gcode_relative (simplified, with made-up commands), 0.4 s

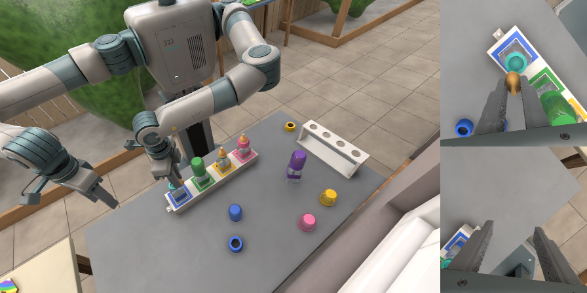R 426 -479 227, 0 0 -100, -77 -64 0, 63. L 456 -259 172, 0 1 -100, -88 48 1, 21. Base. Camera 863 -262 760, -59 27 -76, 52 85 -10

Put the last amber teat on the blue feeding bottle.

T2 G91 G1 X-5.8 Y-7.5 Z-1.2 A0.0 B0.0 C0.0 S18.5
